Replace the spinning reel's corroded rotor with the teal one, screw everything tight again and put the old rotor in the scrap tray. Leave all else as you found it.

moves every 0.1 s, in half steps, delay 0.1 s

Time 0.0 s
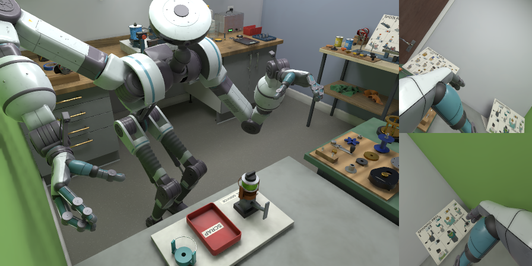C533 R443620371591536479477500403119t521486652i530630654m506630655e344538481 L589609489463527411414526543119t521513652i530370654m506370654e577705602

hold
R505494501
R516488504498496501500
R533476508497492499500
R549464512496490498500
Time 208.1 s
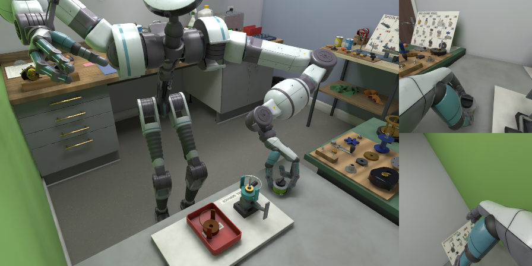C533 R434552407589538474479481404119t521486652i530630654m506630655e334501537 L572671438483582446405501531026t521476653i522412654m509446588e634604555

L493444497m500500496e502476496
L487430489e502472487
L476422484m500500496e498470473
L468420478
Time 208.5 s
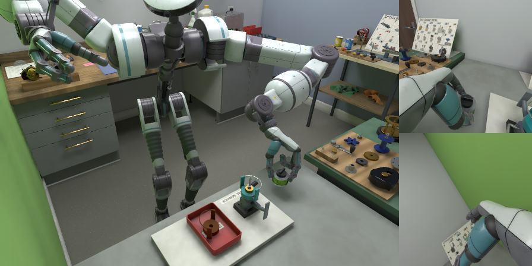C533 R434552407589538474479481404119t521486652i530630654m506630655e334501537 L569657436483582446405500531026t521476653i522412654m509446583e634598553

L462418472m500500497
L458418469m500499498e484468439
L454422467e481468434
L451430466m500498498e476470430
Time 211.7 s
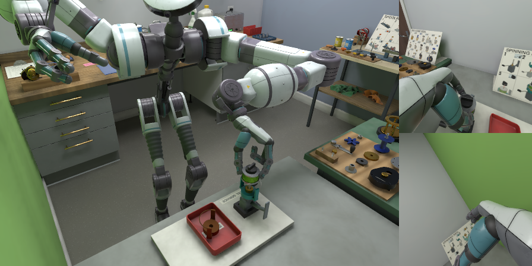C533 R434552407589538474479482404119t521486652i530630654m506630655e334501537 L538637414483583446405500530027t521475653i522412654m509444579e618592512

L500510500
L500512500
L500512500
L500510500
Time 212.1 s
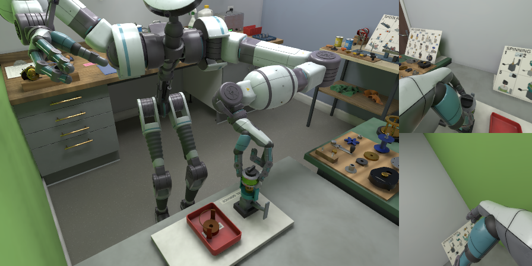C533 R434552407589538474479482404119t521486652i530630654m506630655e334501537 L538640414483583446405500530027t521475653i522412654m509444579e618593513

L499510503
L499510503
L500510500
L500510500
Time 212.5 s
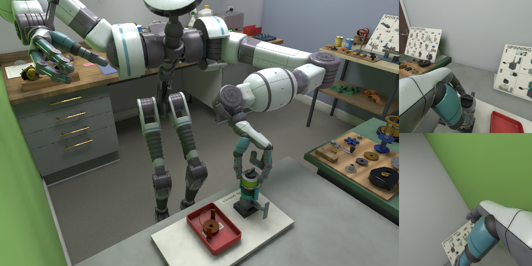C533 R434552407589538474479482404119t521486652i530630654m506630655e334501537 L538642415483583446405500530027t521475653i522412654m509444579e618595513

L500510500
L500510500
L500510500
L500498500
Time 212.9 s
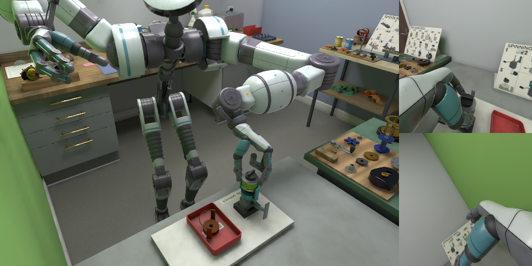C533 R434552407589538474479481404119t521486652i530630654m506630655e334501537 L538644414483582446405501530027t521475653i522412654m509444579e617596513

L500498500
hold
hold
hold
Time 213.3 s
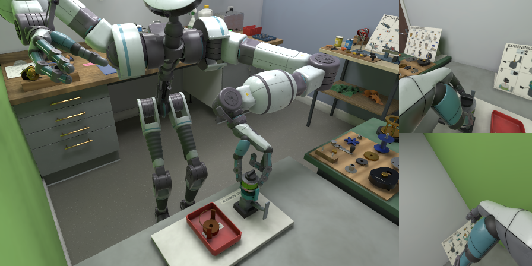C533 R434552407589538474479482404119t521486652i530630654m506630655e334501537 L538643414483583446405500530027t521475653i522412654m509444579e617596513

hold
Lt501493499i501507499
Lt500498500i500502500
Lt500501500i500499500
hold
Lt500501500i500499500
Lt500501500i500499500
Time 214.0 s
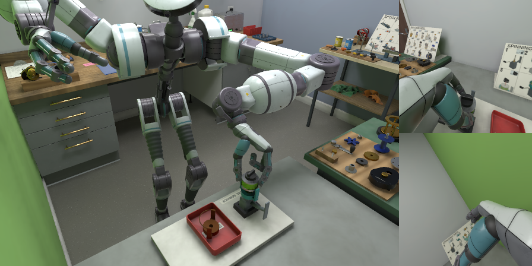C533 R434552407589538474479481404119t521486652i530630654m506630655e334501537 L538643414483582446405500530029t521477653i522411654m509444579e617596513

Lt500503500i499496500
Lt500506500i499491500m500501504
Li499488500m500500507
Lt500503500i499488500m500500507
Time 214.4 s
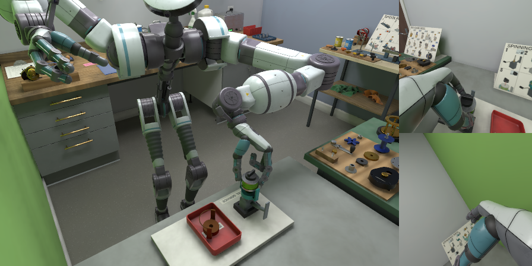C533 R434552407589538474479481404119t521486652i530630654m506630655e334501537 L538643414483582446405500530034t521481653i522407654m509445581e617596513

Li499491500m500500508
Li499492500m500500506
Lm500501506
L502496499508504498500
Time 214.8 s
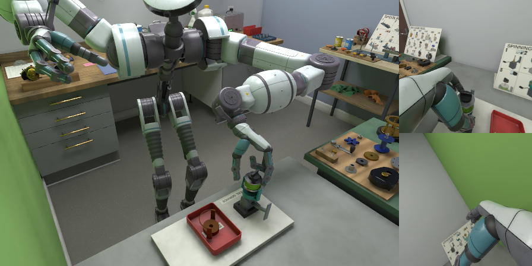C533 R434552407589538474479481404119t521486652i530630654m506630655e334501537 L538643414483582446405500531039t521483653i522401654m509445590e617596513

L501488497516508492500
L499478494525516487500i499497500
L497472490533520485500i500504500
L498474492529518487500i500506500e484452477
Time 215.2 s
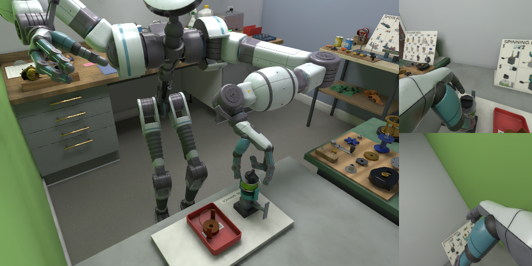C533 R434552407589538474479481404119t521486652i530630654m506630655e334501537 L538641414485590459408502539041t521483653i521396654m509446592e616589510

L497482495520512490500
L499490498510506494500
hold
hold
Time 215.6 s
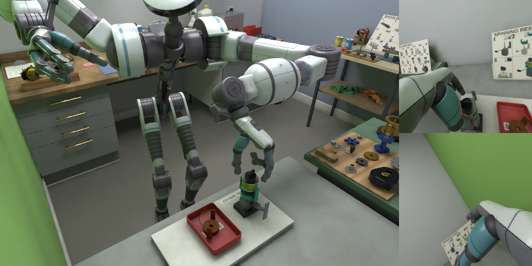C533 R434552407589538474479482404119t521486652i530630654m506630655e334501537 L538638414489595473411503546039t521483653i521402654m509446593e614584507

hold
hold
Lt500503500i501495501m499500505
Lt500512501i505487502m499497525
Lt500523501i506476501m498472551
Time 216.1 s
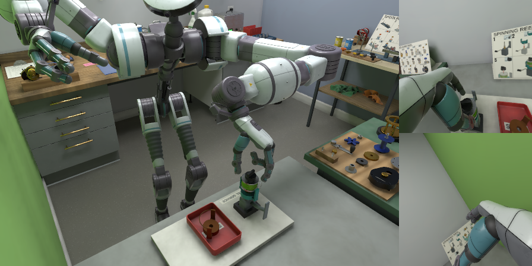C533 R434552407589538474479482404119t521486652i530630654m506630655e334501537 L538638414489595472411503546041t521484653i521399655m508446596e614584507

Lt500527498i508475498m500433554
Lt500519497i508484497m501435535
Li507493498m502454512
Lm502478500
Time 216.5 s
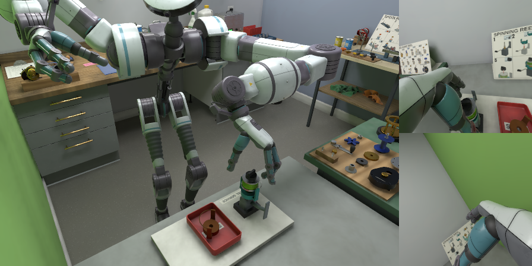C533 R434552407589538474479481404119t521486652i530630654m506630655e334501537 L538638414489595472411503546111t521511652i531376655m508384655e614584507

hold
hold
L500500500502502499500t500491502i500501500m500506500
L499500498504504500500t500487502i500505500m500511500
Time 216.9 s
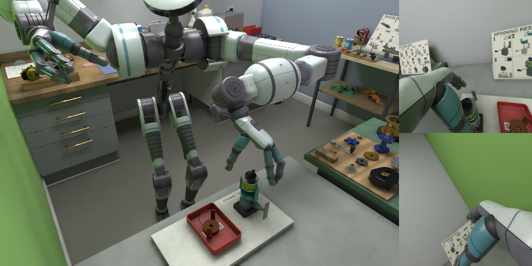C533 R434552407589538474479481404119t521486652i530630654m506630655e334501537 L538638414489596473411503546119t521513652i534374655m509370654e614584507

L499498498508504498500t500485501i500507499m500513500
L499498498510506494500t500488500i500505498m500511500
L498498497512508493500t500490500m500510501
L498498497513508494500t500490500i500504499m500511500
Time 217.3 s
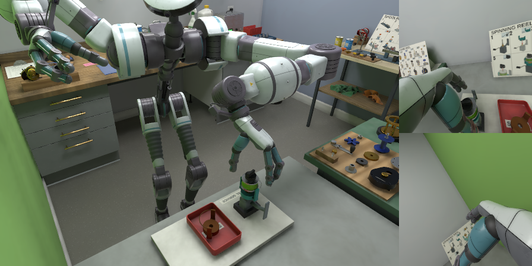C533 R434552407589538474479481404119t521486652i530630654m506630655e334501537 L538637414491597479413502550091t521496653i533384655m509385654e613583505

L499498498513508494500t500489500i500506500m500511500
L499498498513508494500t500489500i500509500m500511500
L496498498515508493500t500490500i500511500m500511500
L496498498514508492500t500491500i501511500m500511500
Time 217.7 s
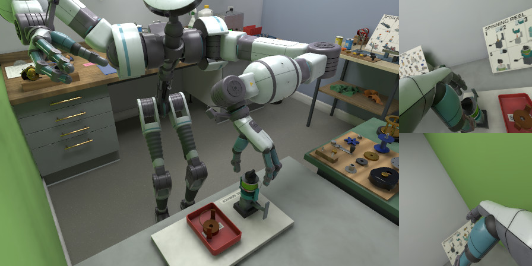C533 R434552407589538474479481404119t521486652i530630654m506630655e334501537 L538637414494599489416501555068t521484653i533392655m509398655e611580503

L496500498512508493500t500492500i501511500m500511500e486484485
L498500497511508495500t500492500i500511500m500505500
L499498498508506498500t500499500i500511500m500505500
L500498500505502497500t500498500i500505500m500503500
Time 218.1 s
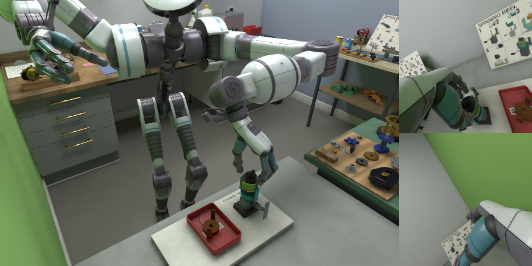C533 R434552407589538474479482404119t521486652i530630654m506630655e334501537 L537637413498600499420499560046t521474653i534406655m509409655e608578500

L500500500t500498500i500505500m500503500
Li500501500
Lt501492499i499504500m500504499
Lt500498500i500502500m500503500
